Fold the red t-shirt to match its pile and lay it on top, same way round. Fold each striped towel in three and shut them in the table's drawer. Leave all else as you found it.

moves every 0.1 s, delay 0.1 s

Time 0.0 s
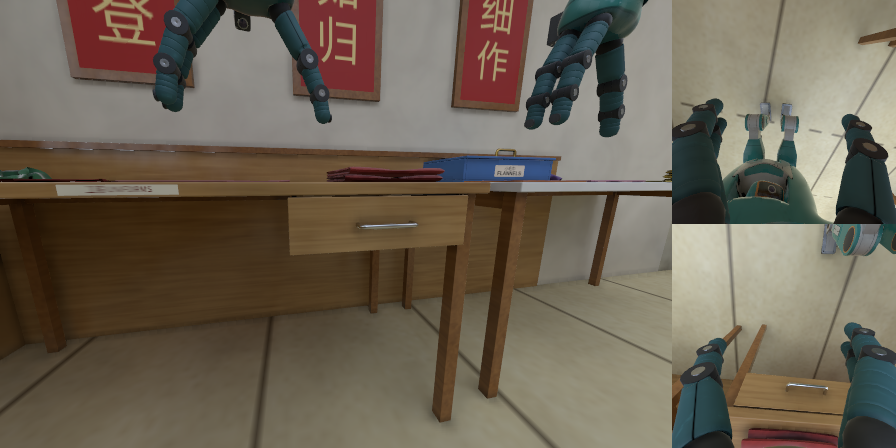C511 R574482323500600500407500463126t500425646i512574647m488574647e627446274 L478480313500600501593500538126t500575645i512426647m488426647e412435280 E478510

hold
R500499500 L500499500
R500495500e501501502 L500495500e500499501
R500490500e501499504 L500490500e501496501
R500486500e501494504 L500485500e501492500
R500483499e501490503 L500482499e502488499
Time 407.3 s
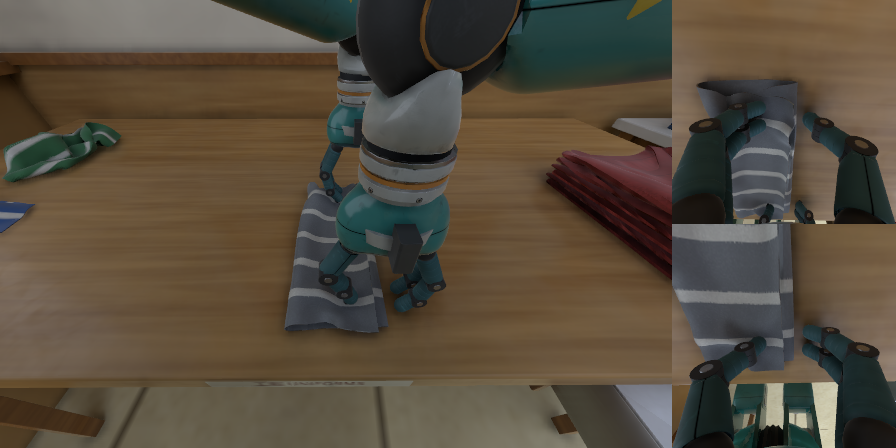C543 R511559285500600500600500500040t500471645i512529647m488528646e584491278 L507558337500600500600500500040t500530646i512472647m488472647e458480284 E500542

L500501506
L499501504
R501501500
Rt500498501
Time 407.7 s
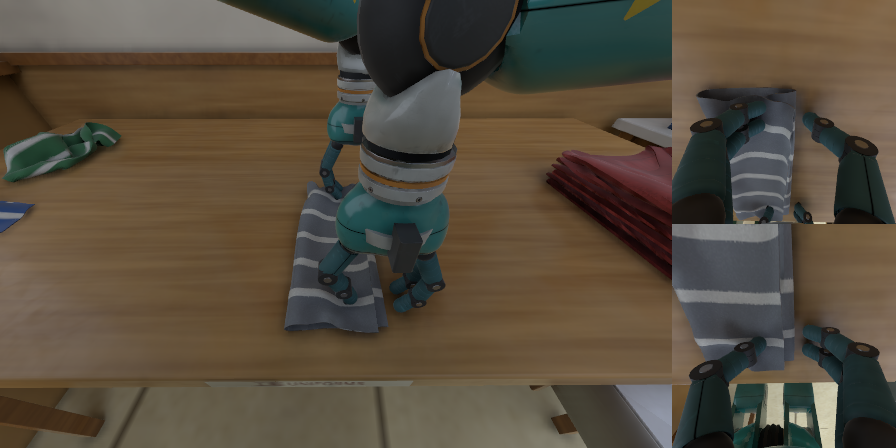C543 R511559285500600500600500500040t500472645i512529647m488528646e584491278 L507558339500600500600500500041t500530646i512473647m488471647e461481283 E500542

Lm500500499
Li500498500m500501500
hold
R500502500 L500502501
hold
L500502501
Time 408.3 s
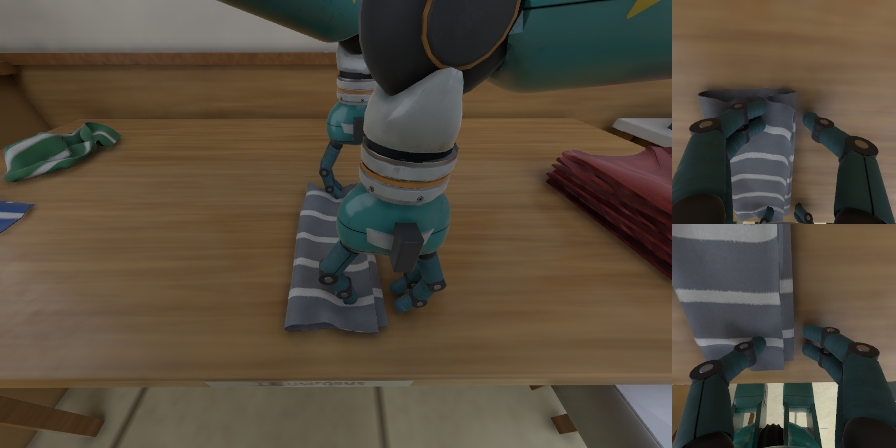C543 R512559285500600500600500500040t500471645i512529647m488528646e585491278 L507558339500600500600500500040t500530646i512473646m488472647e461481283 E500542

Rt500498501 Li500498501
hold
Lm500501500
L499502501500500500500
hold
Rt500503500i500496500m500496500 Lt500495500i500503501m500505500
R499503500t500505500i500495500 L499502501t500494500i500504500
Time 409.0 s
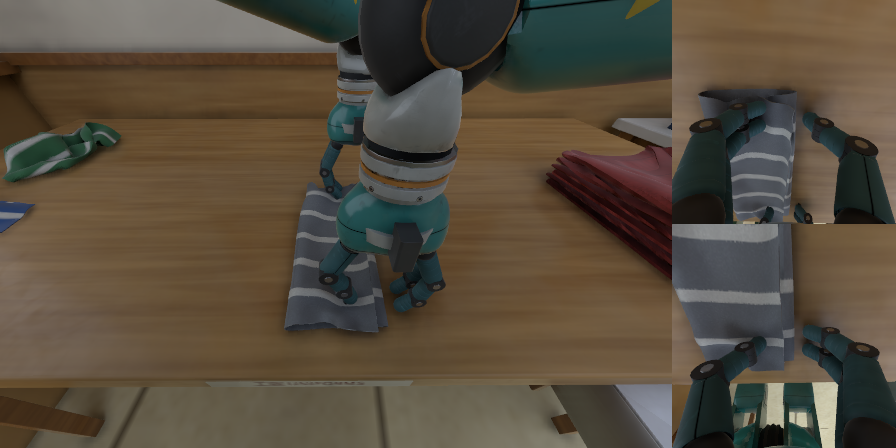C543 R511559285500600500600500500040t500472646i512529647m488528646e584491278 L507558339500600500600500500040t500530646i512473646m488472647e461481283 E500542

R498503500t500505500i500495500m500496500 L498502501i500505500m500505500
R499502500t500505500i500495500m500496500 L497503500t500494500i500505500m500505500
R499502500t500505500i500495500m500496500 L497502500t500494500i500504500m500505500
R499502500t500505500i500495500m500496500 L497502500t500494500i500504500m500505500
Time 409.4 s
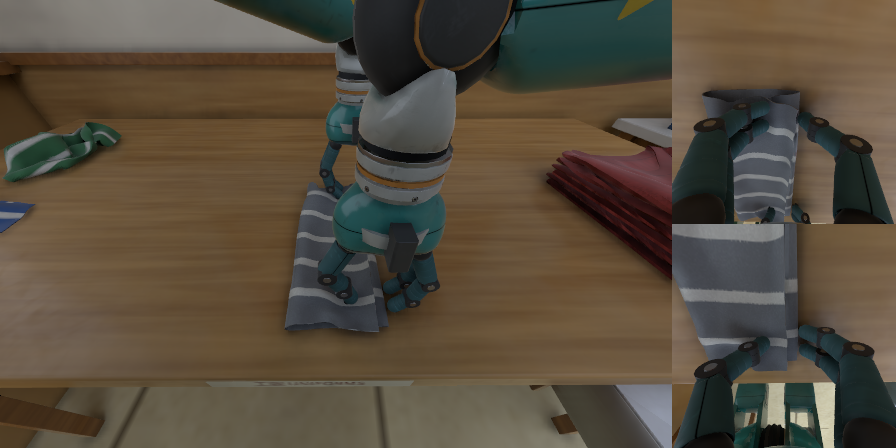C543 R511559285499600500600501500031t500476645i512523647m488524646e584491278 L506558339500600500600500500030t500523646i512477646m488476647e460481283 E500542

R499502500t500505500i500495500m500496500 L498502501t500494500i500504501m500505500
R498502500t500504500i500495500m500496500 L498502501t500494500i500504501m500505500
R498503500t500504500i500495500m500496500 L498503500t500494499i500504500m500505500
R498503500t500504500i500495500m500496500 L497503500t500494499i500505500m500505500
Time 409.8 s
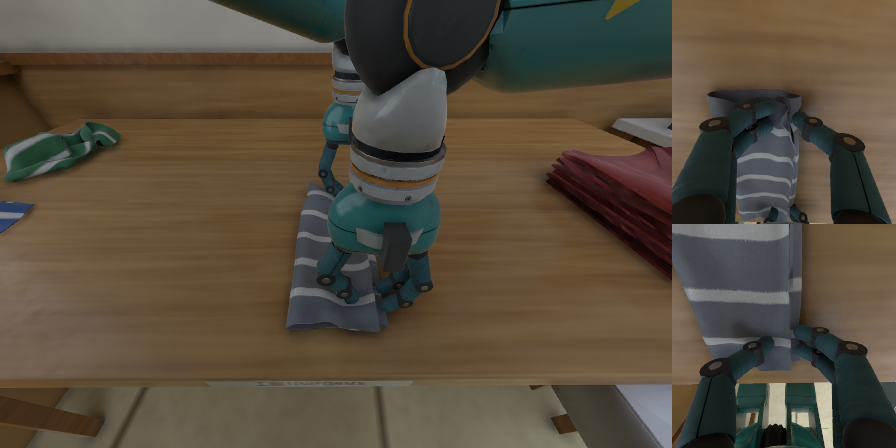C543 R509559285499600500600501500020t500481645i512518647m488520646e583491278 L505558339500600500600500500019t500517646i512481647m488481647e459481284 E500542

R499502500t500504500i500495500m500496500 L497503500t500494499i500505500m500505500
R499503500t500504500i500495500m500496500 L497502500t500495500m500505500
R498503500t500504500i500495500m500496500 L497502500t500495500i500504500m500505500
R498503500t500504501i500494500m500496501 L497503500t500495500i500504501m500505500
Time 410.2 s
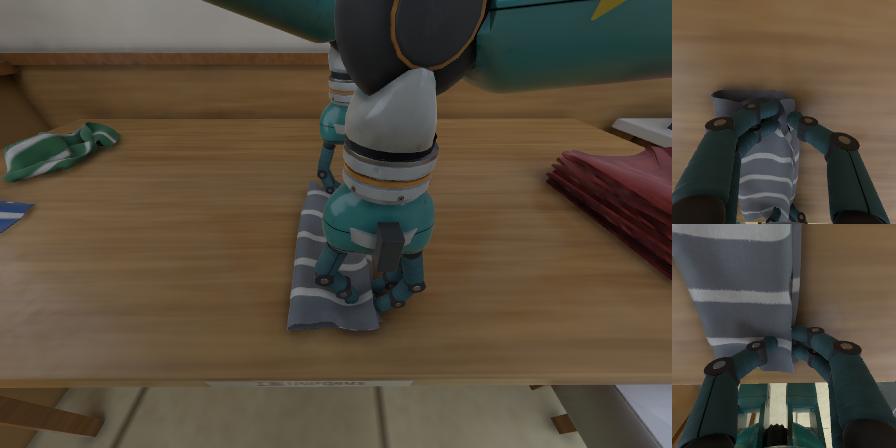C543 R508559285500600500600500499012t500485645i512514647m488515646e582491279 L504558339500600500600500500009t500512646i512486646m488486647e457481284 E500542

R498503499t500504500m500496500 L497503501i500504500m500505500
R499502500t500504500i500494500m500495500 Lt500498499i500504500m500506500
R500503500t500505500i500494500m500494500 Li500505500m500506500
Ri500494500 L499503500i500505500m500507499
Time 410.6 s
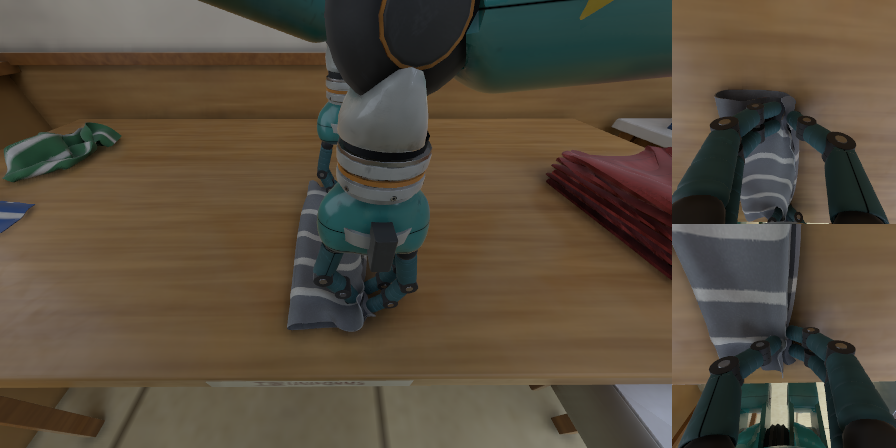C543 R508559285500600500600500499005t500489645i512509647m488512647e581491279 L503558339500600500600500500006t500512647i512489647m488489647e456480285 E500542

Rt500500499i500496499m500494499 Li500505500m500501499
R501503500t500500499i500498499m500493499 L500502501i500506500
Rm500492499 Lt500492497i500504498m500505498
Rt500501500 L500503500t500482491i500512494m500514494
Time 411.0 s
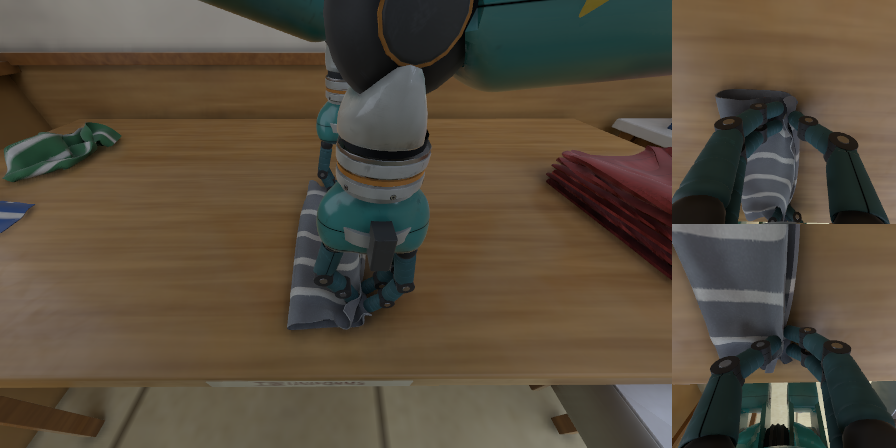C543 R508559285500600500600500499002t500488646i512507647m488508648e581491279 L503558339500600500600500500005t500513647i512492647m488491647e456480285 E500542

Rt500502499i500497499m500497498 Lt500473485i500518490m500521490
Rt500512495i500490496m500490495 Lt500471483i500520489m500522489
Rt500522489i500482491m500482490
Rt500528484i500478488m500477487 Lt500473484
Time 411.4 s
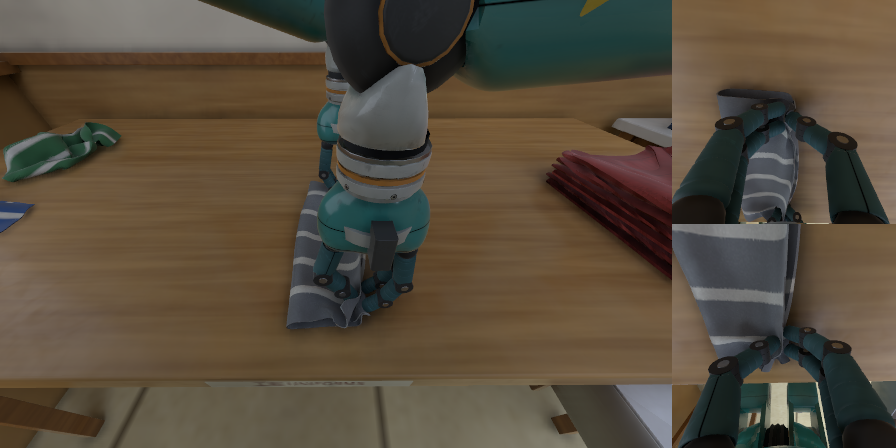C543 R508559285500600500600500499001t500488646i512506647m488507647e581491279 L503558339500600500600500500000t500510645i512493646m488495646e455480285 E500542

Rt500525485m500478488
hold
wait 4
R499497499 L498498500
R498493499 L498493500
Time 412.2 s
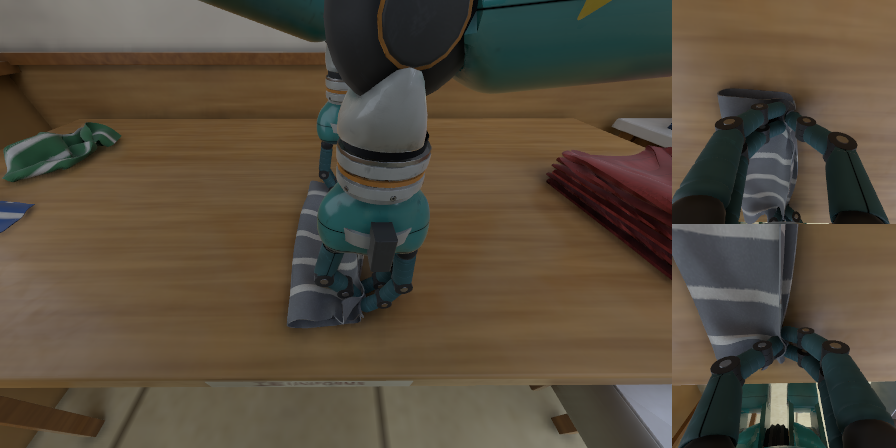C543 R508559285500600500600500499000t500491644i512504646m488504646e581491279 L503558339500600500600500500000t500510645i512494646m488495646e455480285 E500542

R498488500 L497488501m500519490
R498486500 L497485501
R497484499 L497484500i500517491
R497485499 L497485500
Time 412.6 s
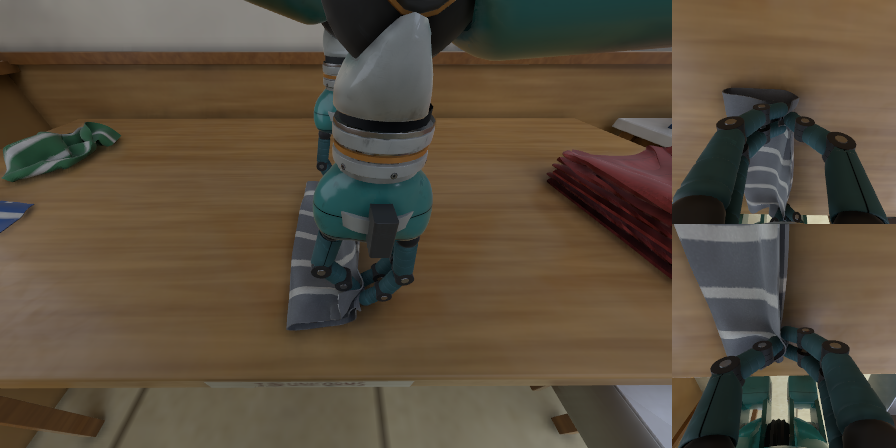C543 R507555285500600500600500499000t500491644i512504646m488504646e580489280 L502553339500600500600500500000t500508645i512496645m488496646e453477286 E500542

R497487499500499500500 L497487500
R498490500 L498490500
L499495500
R500499499500500500500
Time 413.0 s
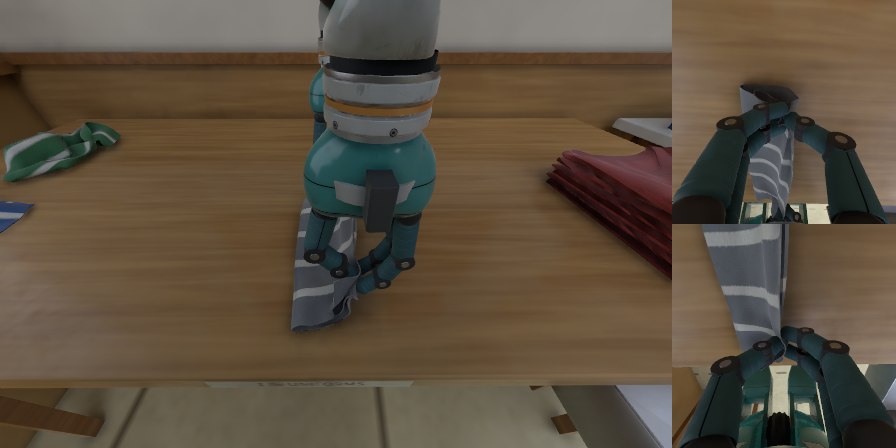C543 R506549285500600500600500500000t500491644i512504646m488504646e579486281 L501547339500600500600500500000t500508645i512496645m488496646e450474287 E500542

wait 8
R500500500
hold
hold
hold
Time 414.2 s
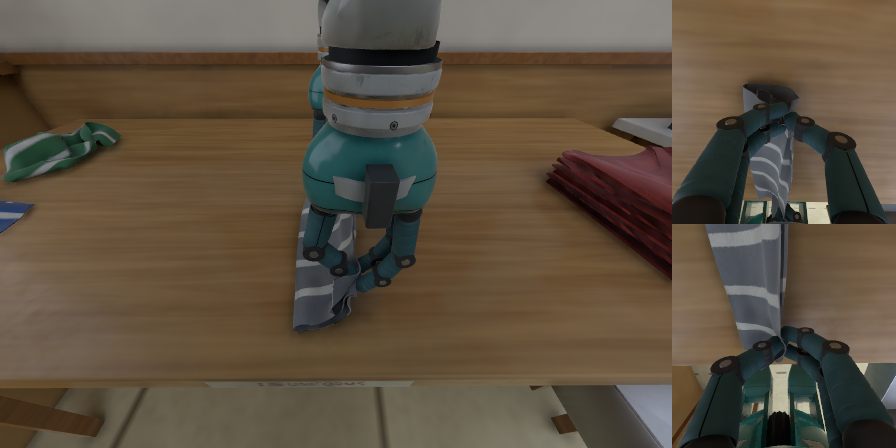C543 R506548285500600500600500500000t500491644i512504646m488504646e579486281 L501547339500600500600500500000t500508645i512496645m488496646e450474287 E500542

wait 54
R497491500 L498491500500501500500
R493482500 L495482500
R492477500 L493476500
R495477500500500499500 L491477499500499500500
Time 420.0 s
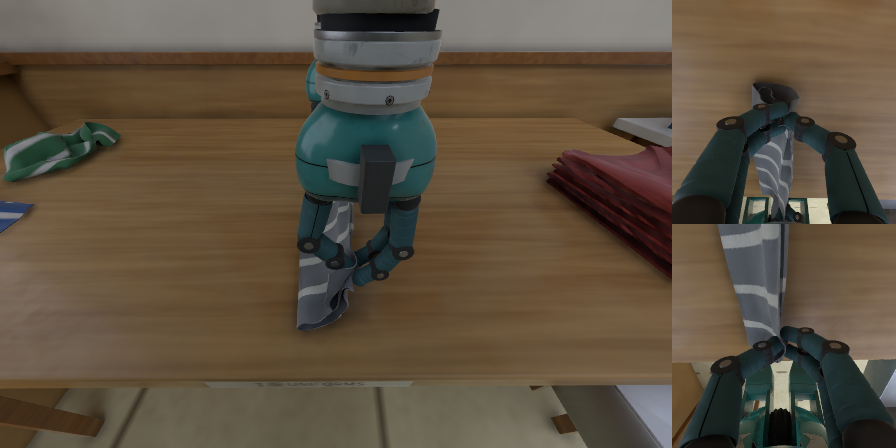C543 R504545285500600500600500500000t500491644i512504646m488504646e578484282 L500543339500600500600500499000t500508645i512496645m488496646e448471287 E500542

R499476501500496499500 L490477499500495500500
R503477502500491500500 L488477499500490500500
R507479502500488500500 L486479498500487501500
R510481502500486500500 L484481498500486501500
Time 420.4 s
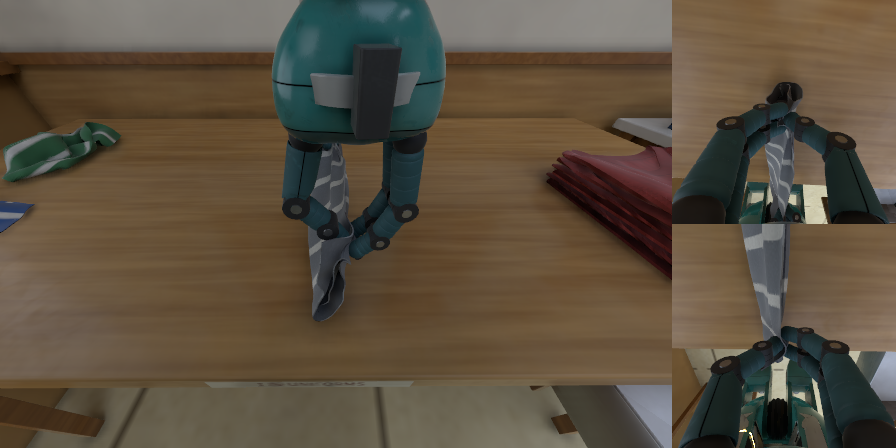C543 R503534285500600500600500506000t500491644i512504646m488504646e577478283 L496533338500600500600500507000t500508645i512496645m488496646e441465288 E500542

R511484504499485500500 L484484497499486500500
R511487505499484500500 L485487495499485500500
R512489506500484500500 L486490494500483500500
R513490506500483500500 L486491494500483500500
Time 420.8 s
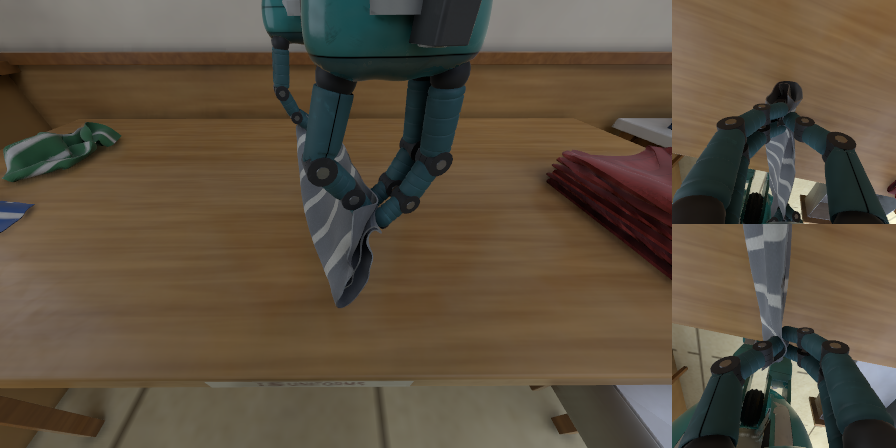C543 R508527287500600500596500528000t500492644i512504646m488504646e581473283 L489526337500600500596500528000t500508645i512496645m488496646e433461288 E500542

R513492507500482500500 L485492493500482500500
R512494508500482500500 L485493492500482500500
R512494510500482499500 L486494491499482500500
R511495511500481499500 L486495489499481500500
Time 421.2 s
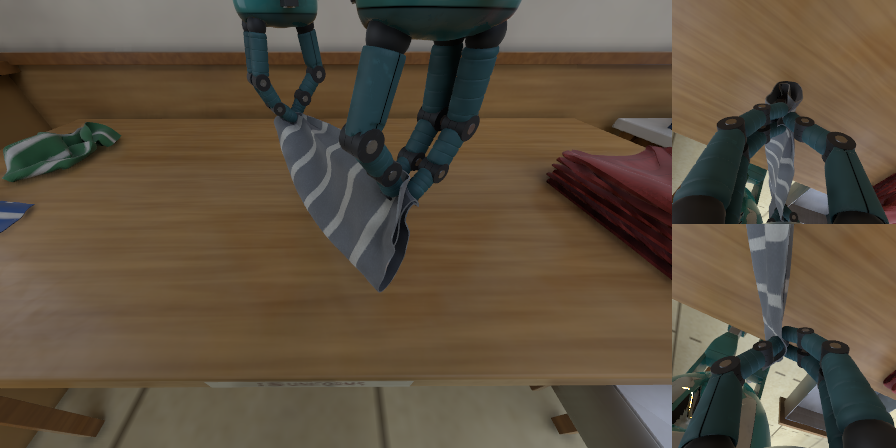C543 R513524290500600500585500552000t500492644i512504646m488504646e587470281 L483522334500600501585500552000t500508644i512496645m488496646e425458287 E500542

R511496512500481500500 L487496488500481501500
R510496513500481500500 L488497488500481501500
R510497513500482500500 L490497488499482500500
R509497513500482500500 L491497487499482500500
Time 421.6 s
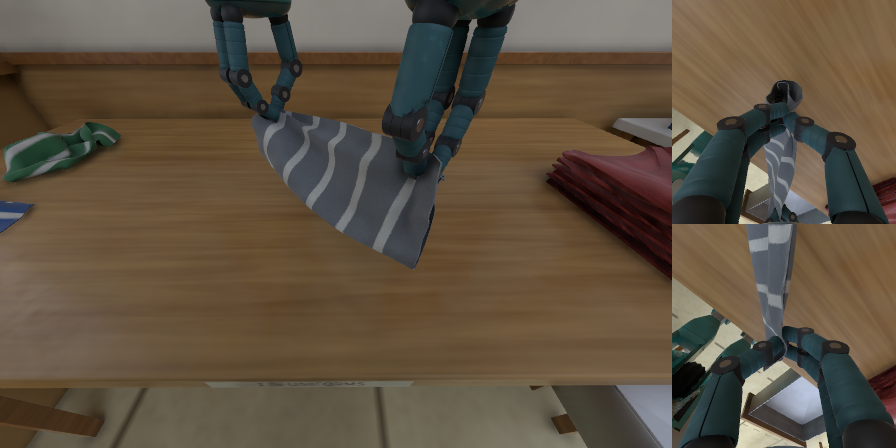C543 R518522295501600500568500574000t500492644i512504646m488504646e590468280 L477521329499600501567500574000t500508644i512497645m488496646e417455285 E500542

R508498513500482500500t500523487 L492498486500482500500
R507498514500482500500 L493498486500482500500
R506499514500483500500 L494499487499483500500
R504500513500484500500 L495500487499484500500
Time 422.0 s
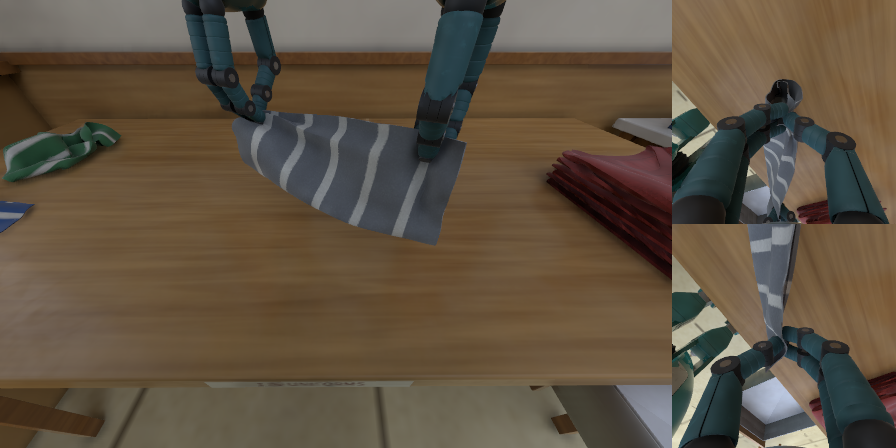C543 R522521300500600500546500589000t500492644i512504646m488504646e592467279 L474520323500600501545499589000t500508644i512497645m488496646e411453283 E500542

R503500512500484500500 L496500488500485500500
R502500512500485500500 L497500489500486500500
R502500512500487500500 L497500489499487500500
R502500510500488500500 L498500489499488500500
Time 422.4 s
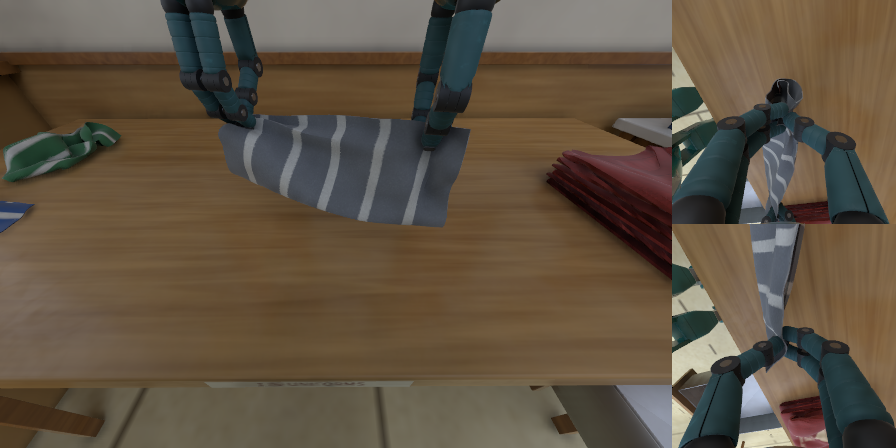C543 R524521306500600500524500597000t500492644i512504646m488504646e592467279 L472520318500600501524499597000t500508644i512497645m488496646e407452281 E500542

R501500509500489500500 L499500490500489500500
R500500509500490500500 L499500491500490501500
R500500508500491500500 L499500493500492501500
R501500506500493500500 L500499494500494500500
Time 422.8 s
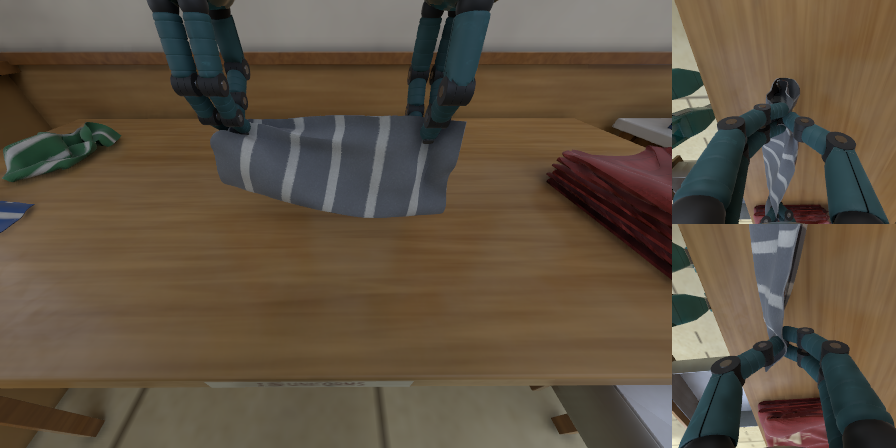C543 R524521310501600500507500600000t500492644i512504646m488504646e591467280 L471520314500600500507500600000t500508644i512497645m488495646e405452280 E500542

R501500504 L500499497500496500500
L500500499
hold
hold
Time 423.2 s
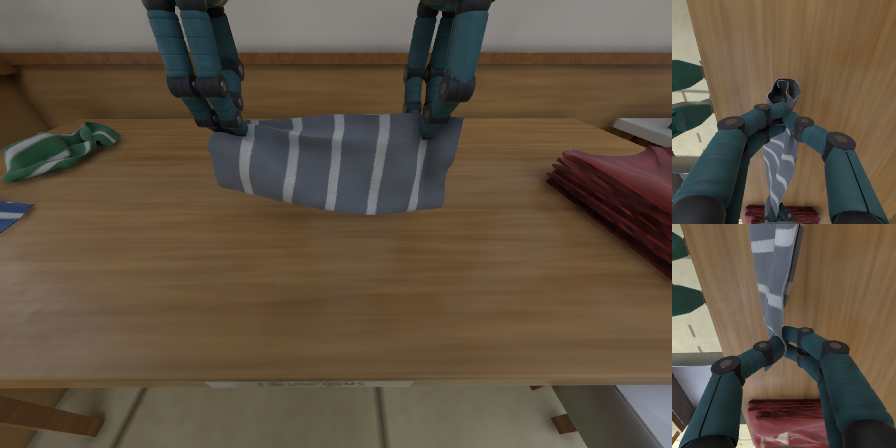C543 R525521312501600500501500600000t500492644i512504646m488504646e590467280 L471520312499600500501500600000t500508644i512497645m488495646e405451280 E500542

R500500500500499500500
hold
hold
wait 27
B500500497
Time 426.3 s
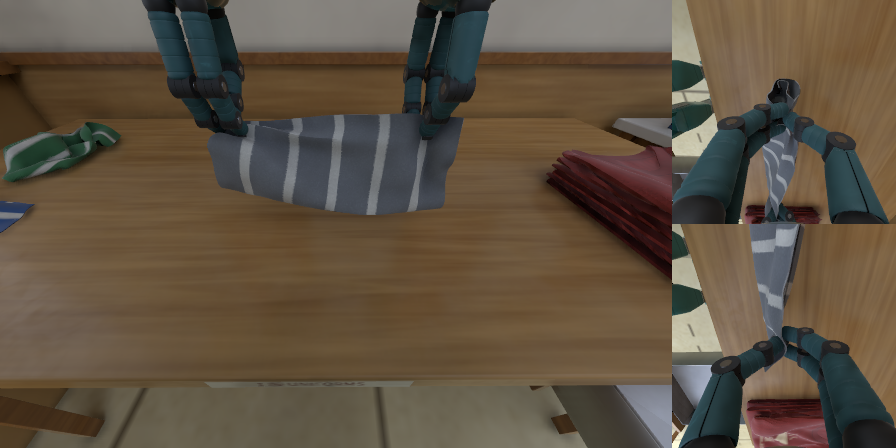C543 R525521312501600500500500600000t500492644i512504646m488504646e590467280 L471520312499600500501500600000t500508644i512497645m488495646e405451280 E500542

B500500491
B501500484
B501500477
R500500500 L500500500 B501500470
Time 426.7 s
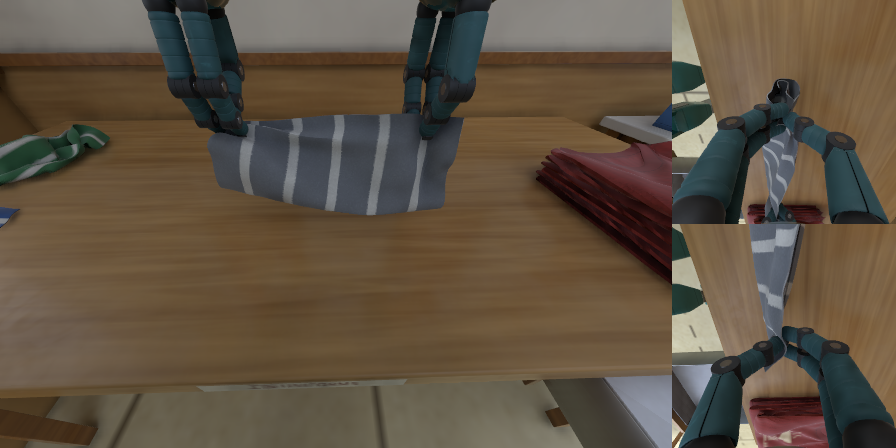C543 R525521312501600500500500600000t500492644i512504646m488504646e590467281 L471520312499600500501500600000t500508644i512497645m488495646e404451279 E500542

B502499463
B502499457
B502500451
B502500446
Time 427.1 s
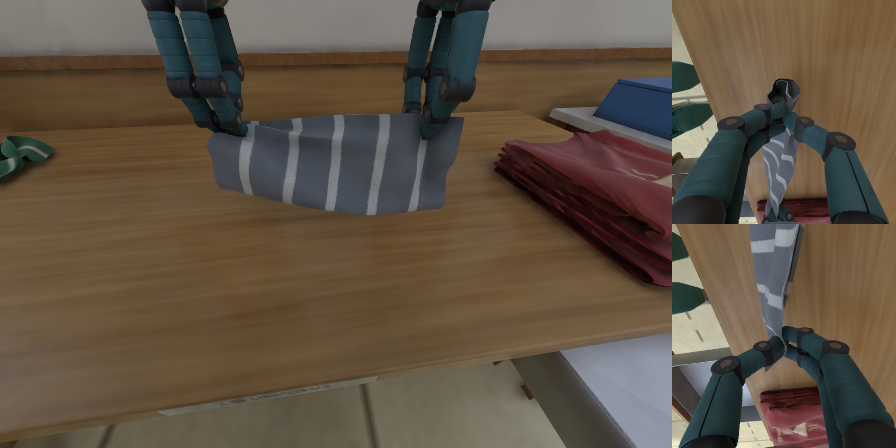C543 R525521312501600500500500600000t500492644i512504646m488504646e589467281 L471520312499600500501500600000t500508644i512497645m488495646e403451278 E500542

B503500441
B503499435
B503499432
B503499428
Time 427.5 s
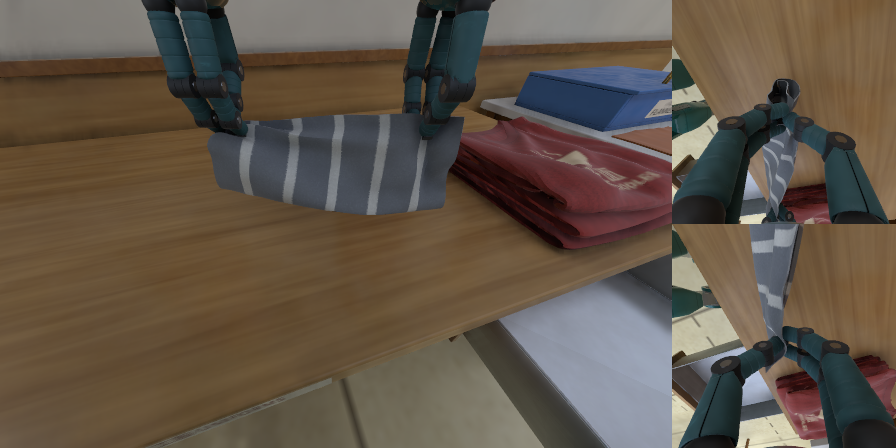C543 R525521312501600500500500600000t500492644i512504646m488504646e588467282 L471520312499600500501500600000t500507644i512497645m488495646e403451277 E500542

B503500424
Lt500476486 B503500421
B504499418
B504499416
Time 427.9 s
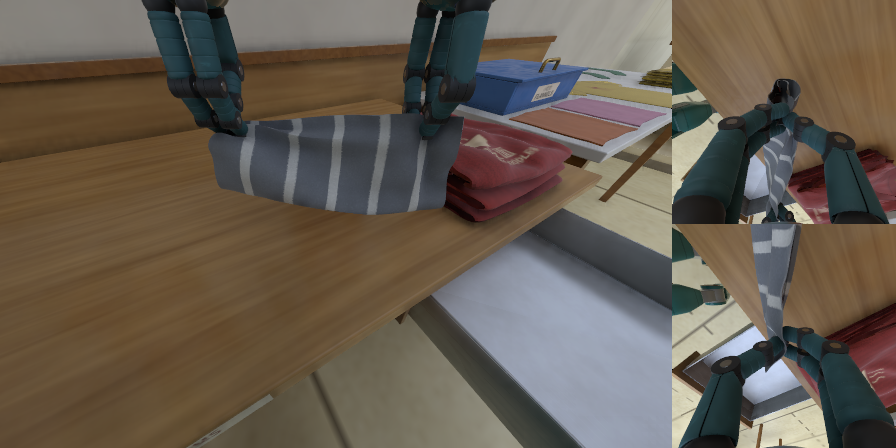C543 R525521312501600500500500600000t500492644i512504646m488504646e588467282 L471520312499600500501500600000t500507644i512498644m488495646e403451277 E500542

B504499415
B504499415
B504499415
B503500416
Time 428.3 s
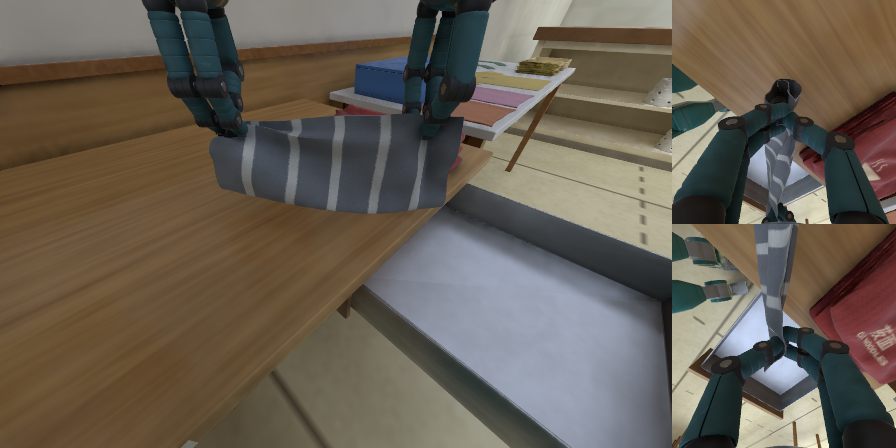C543 R525521312501600500500500600000t500492644i512504646m488504646e588467283 L471520312499600500501500600000t500507644i512498644m488495646e402451276 E500542

B503500417
B504499418
B504499420
B503499424
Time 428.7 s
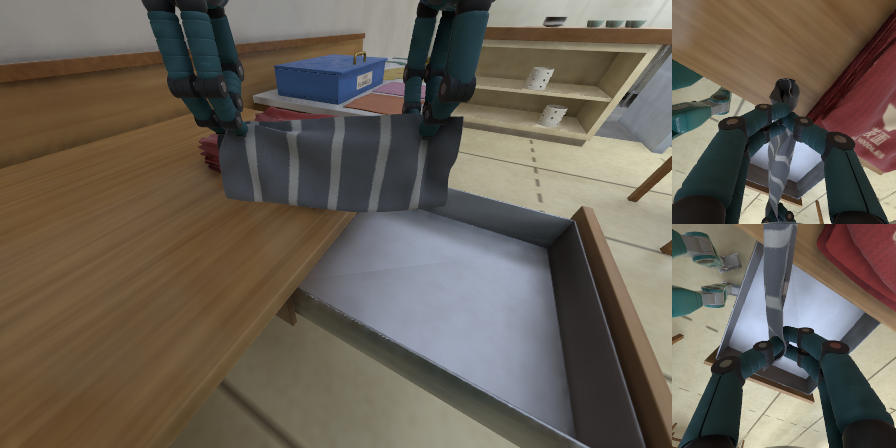C543 R525520312501600500500500600000t500492644i512504646m488504646e588467282 L471520312499600500501500600000t500507644i512498644m488495646e402451277 E500542

B503499427
B503500430
B503500435
L500500500500500499500 B503500439
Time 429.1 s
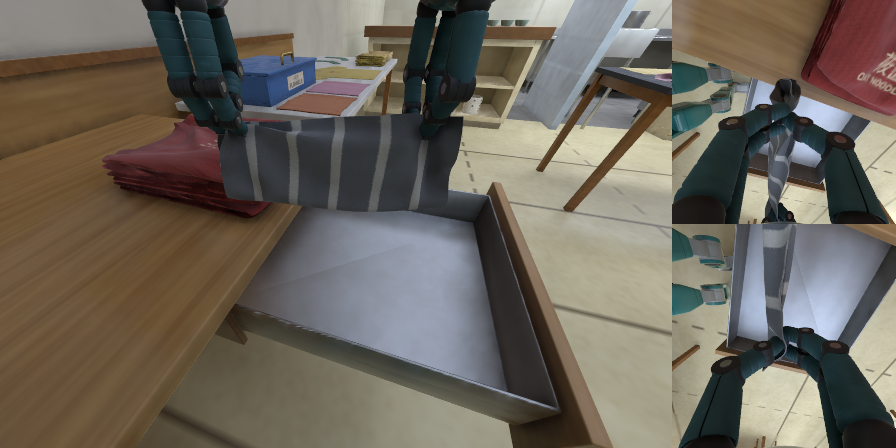C543 R525521312500600500500500600000t500492644i512504646m488504646e589467282 L471520312499600500501500600000t500507644i512498644m488495646e403451277 E500542

L500500500 B503499444
B502499451
B502500456
B502500462
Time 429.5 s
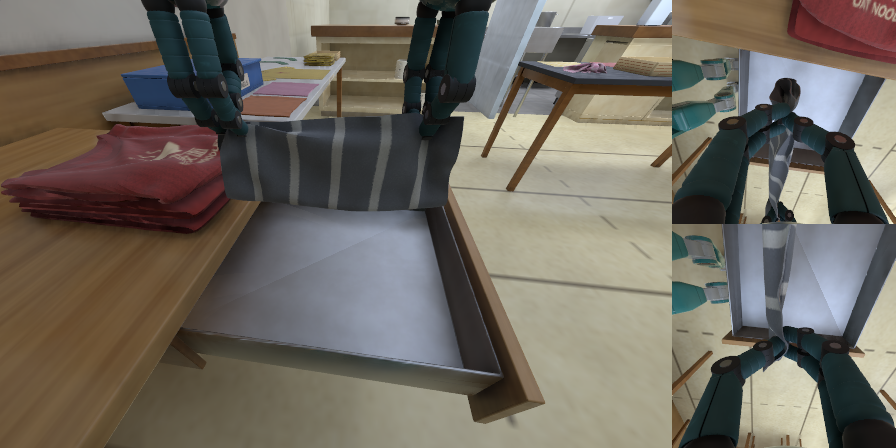C543 R525521312500600500500500600000t500492644i512504646m488504646e589467281 L471520312500600500501500600000t500507644i512498644m488495646e403451278 E500542

B501500468
B501500476
B501500482
B501500489
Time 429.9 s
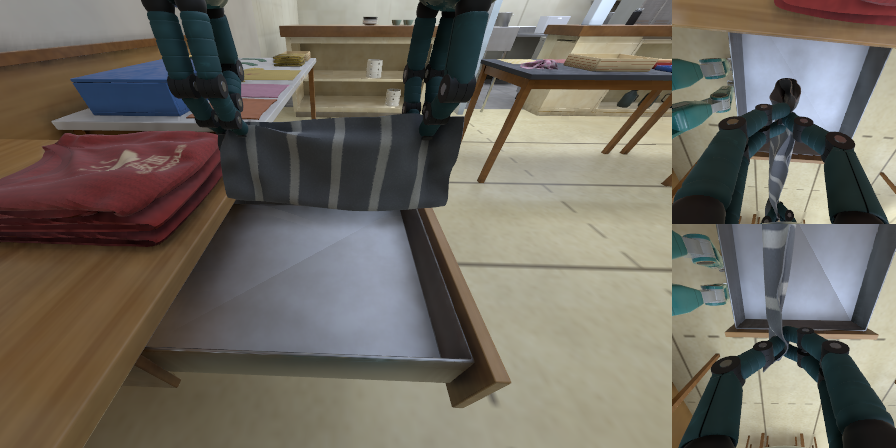C543 R525521312501600500500500600000t500492644i512504646m488504646e590467280 L471520312500600500501500600000t500507644i512498644m488495646e404451279 E500542

hold
hold
hold
hold
